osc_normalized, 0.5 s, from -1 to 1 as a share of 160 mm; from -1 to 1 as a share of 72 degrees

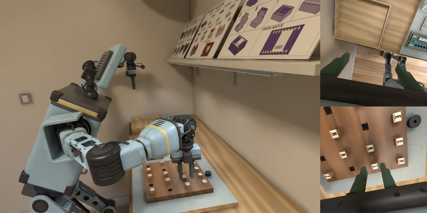R 506 -395 89, 0 0 -100, 100 -2 0, 32. L 358 393 353, 0 0 -100, 0 -100 0, 110. Base. Camera 326 -1093 554, 14 96 -24, 98 -16 -8

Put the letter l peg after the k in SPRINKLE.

[0.004, -0.033, -0.091, 0.000, 0.000, 0.000, 0.42, 0.000, 0.000, 0.000, 0.000, 0.000, 0.000, -1.00, 0.000, 0.000, 0.000]
